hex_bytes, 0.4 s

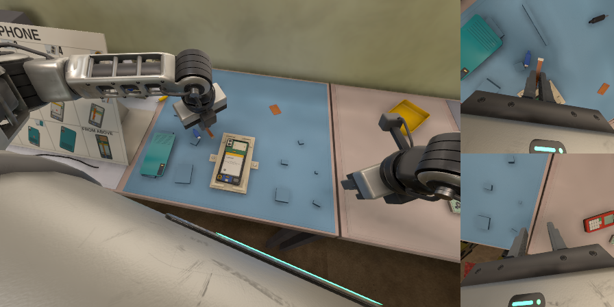R 275 408 168, 6 95 30, 94 -15 29, 40. L -70 438 345, -3 97 23, 85 -10 52, 7. Base. Head 22 60. Camera 501, 0 87 50, 100 0 0

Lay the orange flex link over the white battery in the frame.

800800800800800800A2E51C8637CD6FA85EDBCF55800800800800800
